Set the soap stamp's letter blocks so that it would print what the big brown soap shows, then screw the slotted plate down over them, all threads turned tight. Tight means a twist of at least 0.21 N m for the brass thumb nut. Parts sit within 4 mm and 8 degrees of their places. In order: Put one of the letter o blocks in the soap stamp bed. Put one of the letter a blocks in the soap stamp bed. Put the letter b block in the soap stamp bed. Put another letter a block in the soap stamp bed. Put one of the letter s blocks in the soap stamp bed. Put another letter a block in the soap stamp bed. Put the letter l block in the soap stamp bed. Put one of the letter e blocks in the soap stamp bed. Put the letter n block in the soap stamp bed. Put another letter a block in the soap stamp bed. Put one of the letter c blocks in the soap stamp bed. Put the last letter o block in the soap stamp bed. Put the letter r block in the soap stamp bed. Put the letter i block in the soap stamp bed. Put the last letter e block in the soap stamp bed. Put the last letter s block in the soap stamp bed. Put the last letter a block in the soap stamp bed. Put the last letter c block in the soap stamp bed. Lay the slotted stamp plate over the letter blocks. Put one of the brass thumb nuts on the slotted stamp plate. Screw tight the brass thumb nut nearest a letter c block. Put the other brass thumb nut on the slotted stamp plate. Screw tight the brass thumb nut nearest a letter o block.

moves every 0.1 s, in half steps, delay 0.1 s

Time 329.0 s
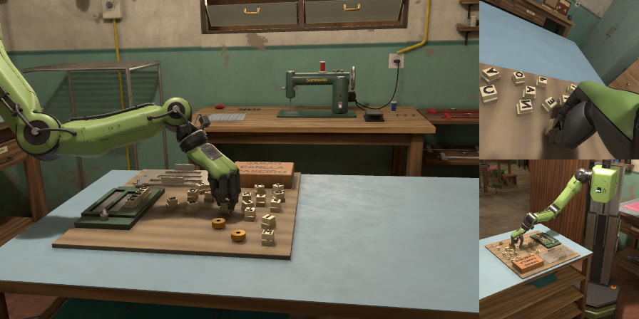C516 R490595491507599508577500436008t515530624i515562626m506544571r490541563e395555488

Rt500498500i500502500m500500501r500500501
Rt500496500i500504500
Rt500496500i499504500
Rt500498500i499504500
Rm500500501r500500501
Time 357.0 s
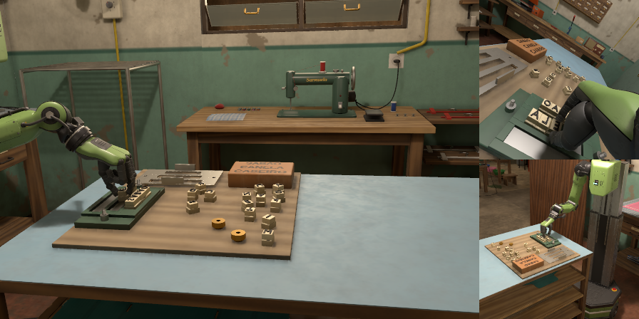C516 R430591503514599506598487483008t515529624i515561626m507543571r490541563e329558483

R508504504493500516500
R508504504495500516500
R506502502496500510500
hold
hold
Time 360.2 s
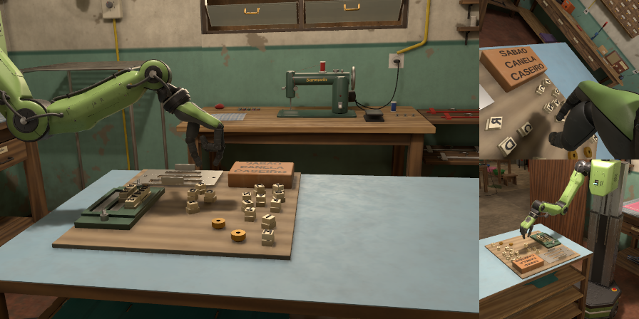C516 R486574504502598481599500510012t515528624i515567625m506543574r490541565e394542501

R578492502492486498500
R560494501494488496500
R532498500
hold
hold
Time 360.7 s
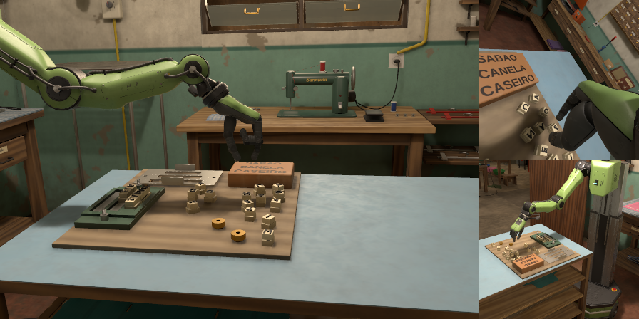C516 R502572504504597476598501520012t515528624i515567625m506543574r490541565e404531504

hold
R500500500
hold
R500510500e502508500
R500526500e502524500
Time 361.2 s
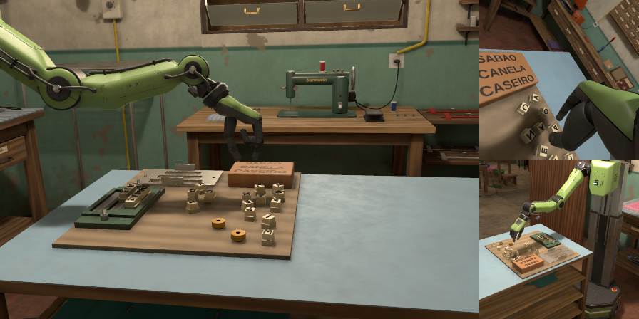C516 R502573504505597476598500520012t515528624i515567625m506543574r490541565e404532504

R500542500e500538500
R500548500e500542500
R500546500e500540500
R500534500e502538500
R500516500e502528500
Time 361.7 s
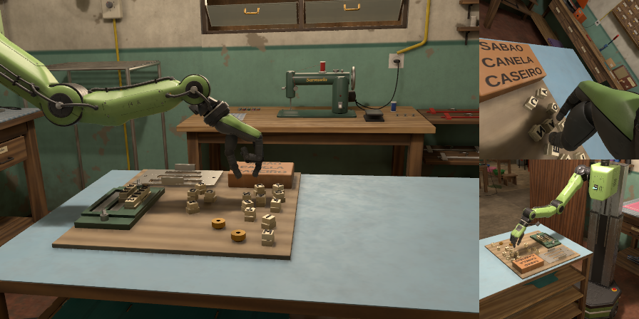C516 R502584504505597476598500520012t515528624i515567625m506543574r490541565e404542504

hold
R500498500
hold
hold
R498522500t500498500i500501500
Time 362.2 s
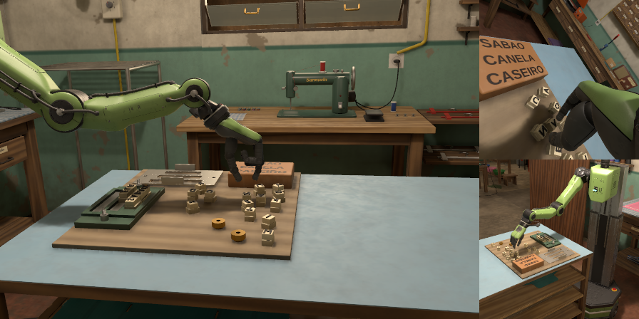C516 R502584504505597476598500520012t515528624i515567625m506543574r490541565e404543504

R498538500500498500500
R498532500
hold
hold
hold
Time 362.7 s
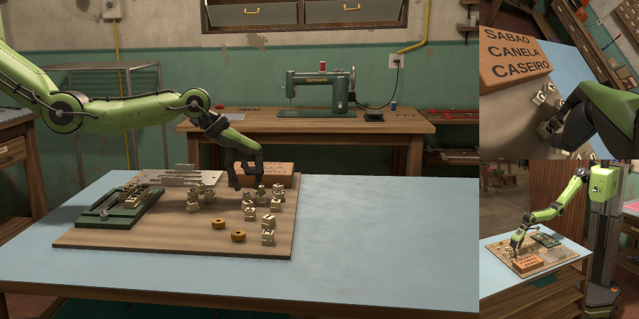C516 R502590504505597476598500521015t515526624i515568625m506543574r490541565e404544504

R500512502496494500500
R500524502494490498500
R498526502494492498500
R498522500498496500500
R500512500
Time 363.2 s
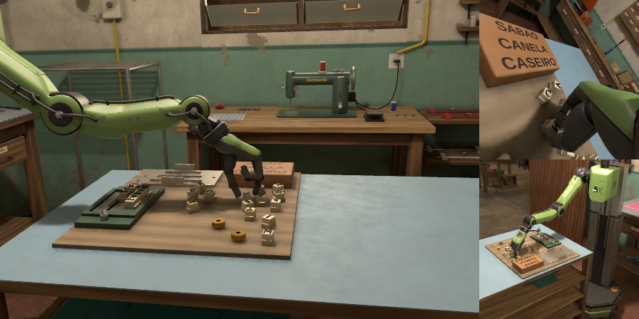C516 R502595504507596473597501526015t515526624i515568625m506543574r490541565e403545504

hold
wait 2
Rt500505500i500495500
hold
Ri500495500
Rt500504500i500494500
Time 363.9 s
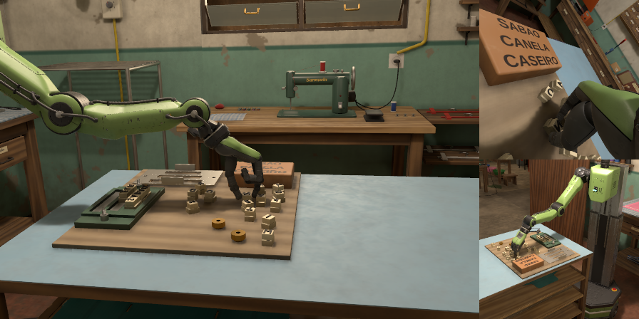C516 R502595504507596473597500526009t515529624i515564626m506543574r490541565e403545504

Rt500501499i500497499
Rt500502499i500497499m500500498r500500499
Rm500500497r500500498
Rt501504499
Rm500500498r500500498
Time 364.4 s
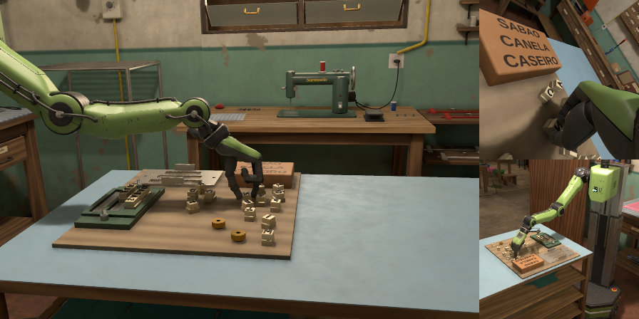C516 R502595504507596473597500526009t515529624i515562625m506543572r490541564e403545504

hold
hold
R500474500
R496450498500502500500
R473440489500506500500
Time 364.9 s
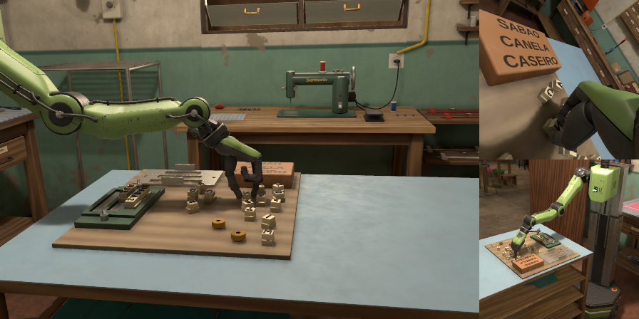C516 R502591504507596473597500526008t515530624i515562626m506544571r490541563e403545504

R445450481500510500500
R414470470500514500500
R392490461500516500500
R382500456500518502500
R384500456500520502500
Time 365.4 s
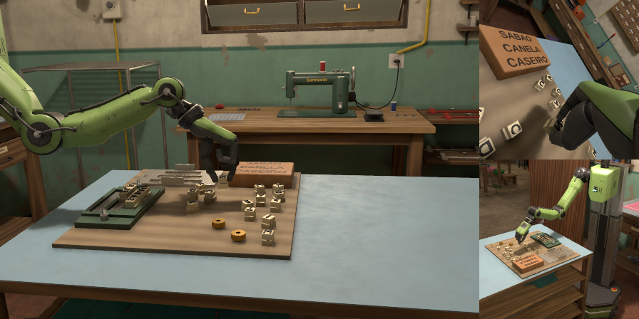C516 R482583497505596473599500515008t515530624i515562626m506544571r490541563e385560495

R388502457500520502500
R394508461500520502500
R427530471
R461554484
R486558495500498502500
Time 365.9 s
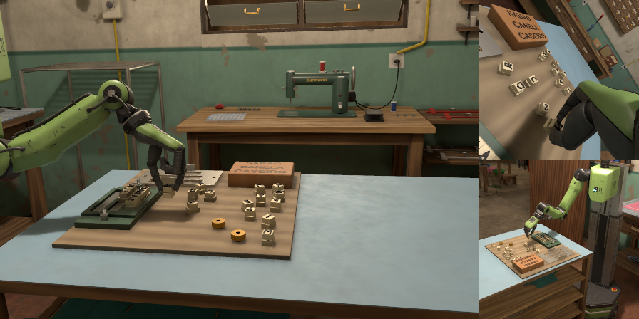C516 R457587488500596472600500501008t515530624i515562626m506544571r490541563e366567484

R496546498500496502500
R498526500
R498510500500498500500
Rt500503500i501497499m500500499
hold
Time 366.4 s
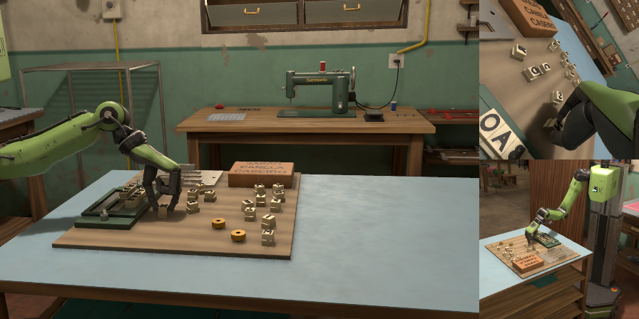C516 R456595487500596472600501503008t515530624i515562626m506544571r490541563e363568484

R502500500502504500500
R502500498512520499500
R502500496522536497500
R502500494528544495500
R500500494528546495500
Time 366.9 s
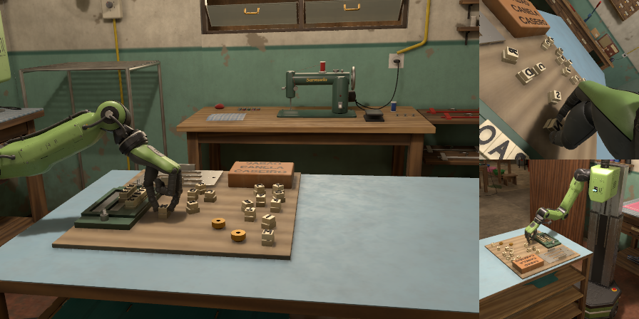C516 R456595487498599483599500485008t514530624i516562625m506544570r490541563e364567483

R498500494528546493500
R498500494527546489500
R496500494527544487500
R496500496527544483500
R496502496529542479500
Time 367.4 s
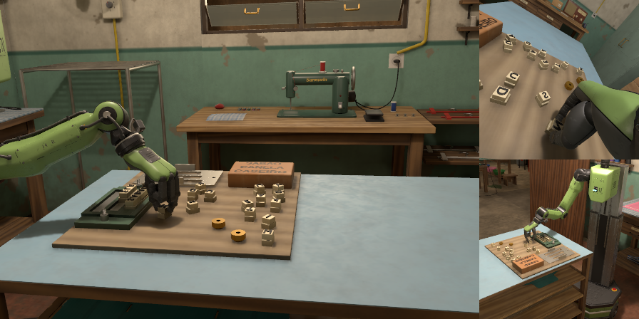C516 R456595487505599509584500446008t514530624i516562625m506544570r490541563e362567480

R494502496527536477500
R496500498517522485500
hold
hold
R500502500500500500500
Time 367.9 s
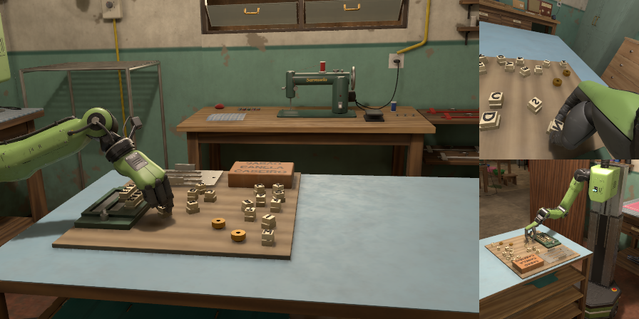C516 R456595487521595522571500430008t514530624i516562625m506544570r490541563e357567478

hold
hold
hold
hold
Rt501502500i500499500
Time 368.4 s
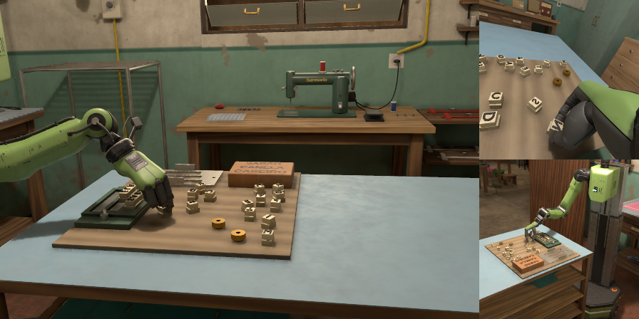C516 R456595487521595522571500430008t515530624i516562625m506544570r490541563e357567478

Rt499500500i500500501
Rt500498500i500501500
Rt500497500i500503500
Rt500496500i500504499
Rm500500501
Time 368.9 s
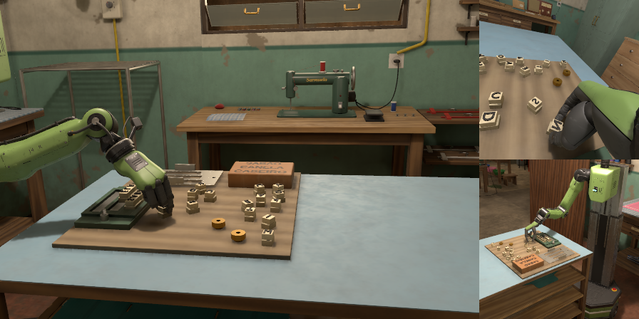C516 R456595487521595522571500430011t515528625i516564626m506544570r490541563e357567478

Rt500499500m500500502r500500502
Ri499502500m500500502
Rm500500502r500500503
Rm500500502
R500496500
R500488500
R502482500492492504500
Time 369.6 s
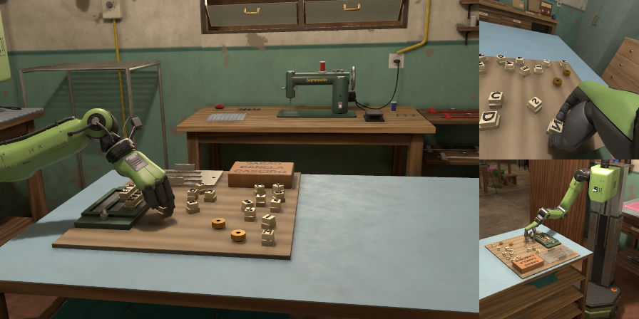C516 R456595487521595522571500429015t515526625i515568625m506543574r490541566e357567478

R504478504481478513500
R506480506471462521500
R506488508461446526500
R504496508457436524500
R502498508457432518500
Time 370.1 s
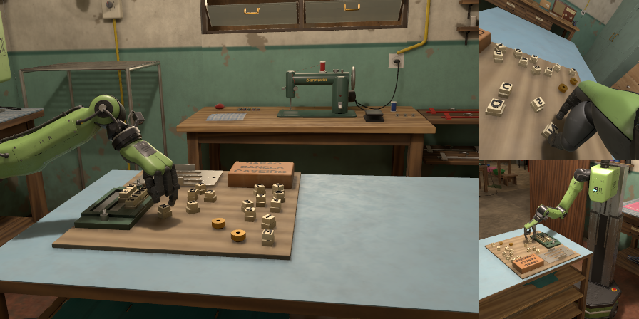C516 R456591487502600501590499456015t515526625i515568625m506543574r490541566e365566482

R500500508457430512500
R498500510456430506500
R496502510456430500500
R494504508454430494500
R494502506464446492500
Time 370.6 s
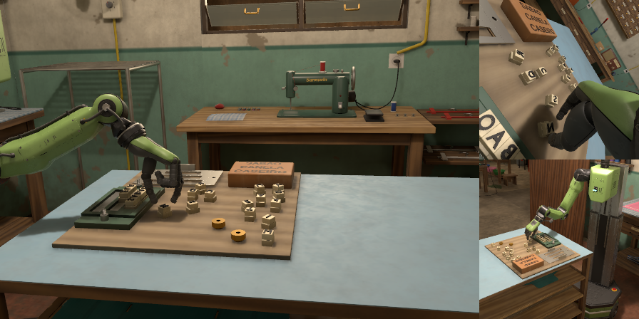C516 R456591488507592462598500519015t515526625i515568625m506543574r490541566e361568484

R496500504482474495500
R498500502
hold
R500500500500500500500
R500500500
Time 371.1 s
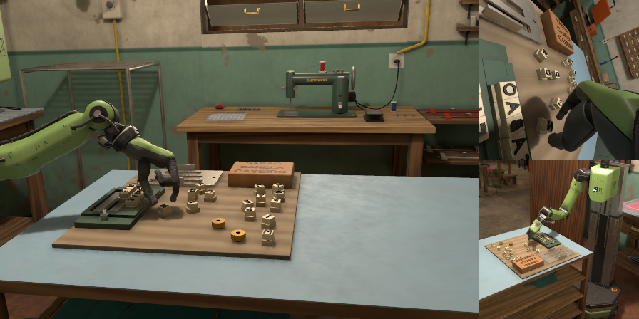C516 R456590488518587453593500536015t515526625i515568625m506543574r490541566e358569484

hold
R500502502494490496500
R496504502482474491500
R492508502473464485500
R492512502469460481500
R494516504475468483500
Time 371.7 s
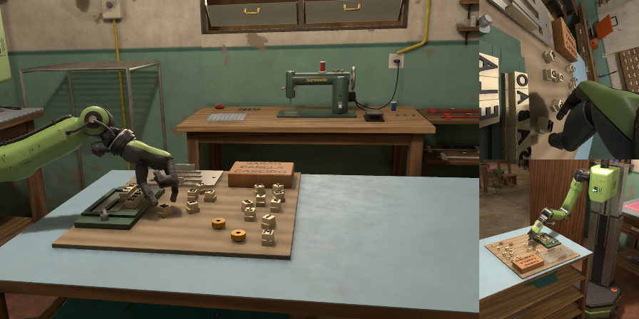C516 R456591488534577446584500554015t515526625i515568625m506543574r490541566e350570482

R498522502486482491500
R500522502494492496500
R500514502
hold
hold
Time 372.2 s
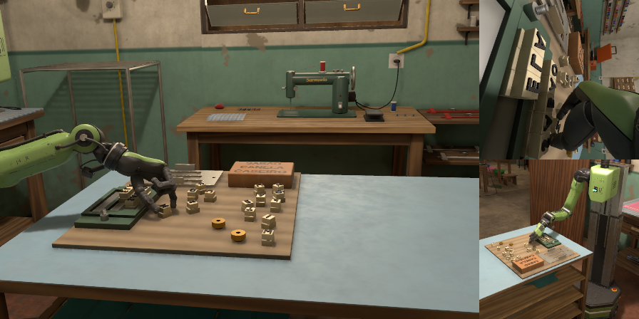C516 R456595488546569444577500564015t515526625i515568625m506543574r490541566e346571482

Rt501505500i500497500
Rt501506500i500496500
Rt500506500i500496500
Rt500505500i500496500
Rt500505500i500496500
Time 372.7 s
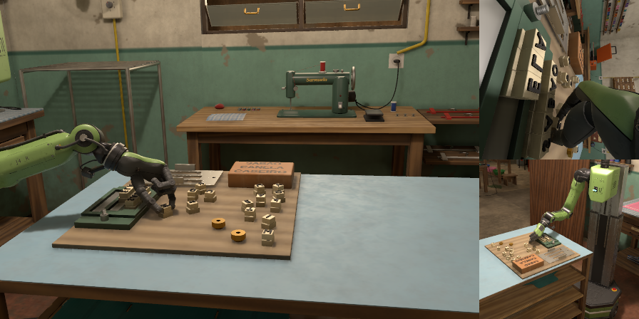C516 R456595488546569445577500564008t515532625i515565625m506543574r490541566e346571482

Rt500503499i500497499r500500499
Rm500500498r500500498
hold
Rm500500497r500500498
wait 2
R502498498514516509500
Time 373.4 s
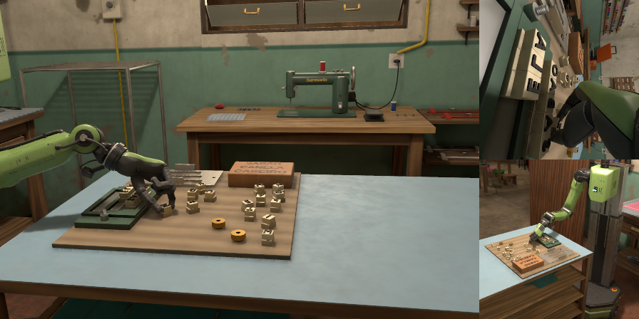C516 R456595488546569445577500564007t515532624i515564625m506544571r490541563e346571482

R506498498527534519500
R508496498533542520500
R508498498533544518500
R506498496533546514500
R506498496533546510500
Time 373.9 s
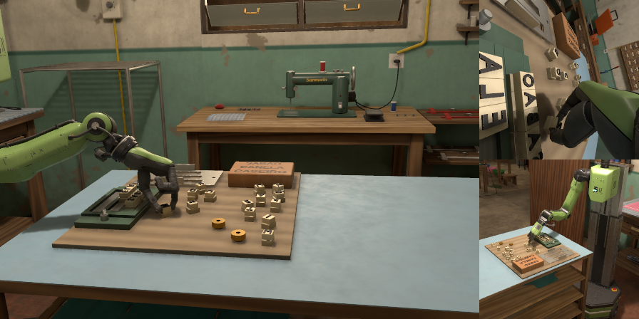C516 R456595488518587454593500536007t515532624i515564625m506544571r490541563e358569484

R504498494532548508500
R504498494532548504500
R504498494530548501500
R502498494530548499500
R502498494530550497500
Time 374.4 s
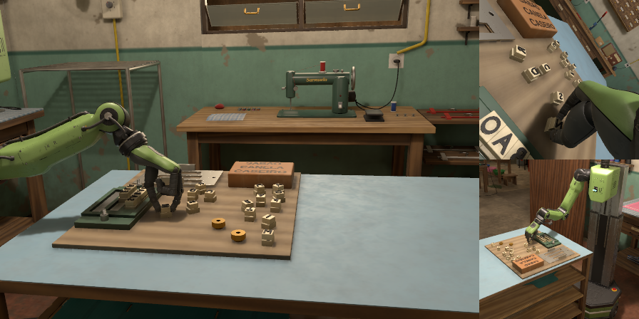C516 R457595488499598479600500493007t514532624i515564625m506544571r490541563e364567484

R500500494530550495500
R498500494530548491500
R498500494527544489500
R498500496518528491500
hold
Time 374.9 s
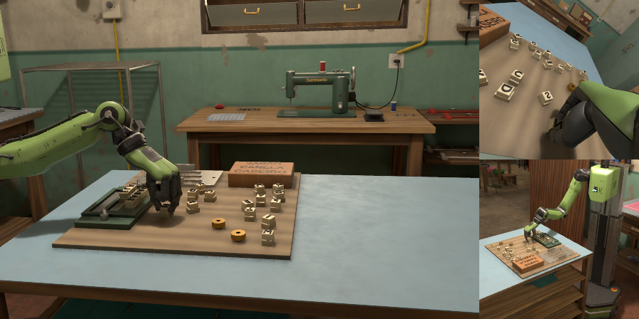C516 R456595487502600505588500452007t514532624i515564625m506544571r490541563e363567482

hold
R500500500
Rt501502500i500499500r500500499
Rt500501500r500500499
Rt500499500i500501500r500500501
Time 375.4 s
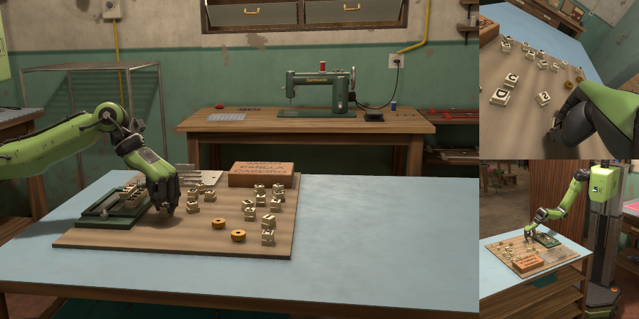C516 R456595487503600506587500451007t515532625i515565625m506544571r490541563e363567481

Rt500498500i500502500r500500501
Rt500496500i500504500
Ri500503500
R500500500t500496500i500501500m500500501r500500501
Rm500500502r500500502
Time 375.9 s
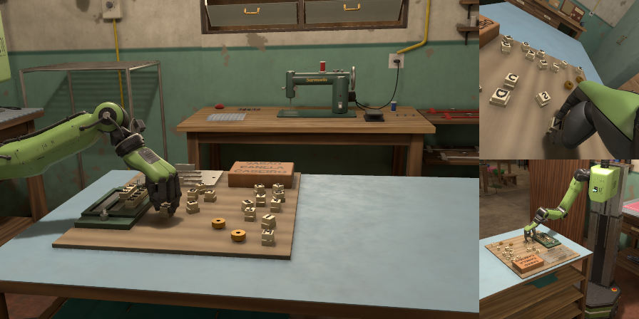C516 R456595487503600506587500451013t514528625i515568625m506543571r490541563e363567481

hold
Rm500500502
R500498500m500500502r500500501
R500492500
R500486500498498500500
R502478502488484507500
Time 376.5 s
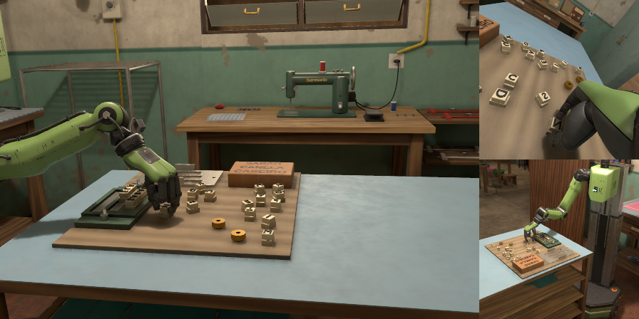C516 R456594487503600506587500451015t514526625i515568625m506543574r490541566e363567481

R502476504481470511500
R502484504484476509500
R500494502
hold
hold
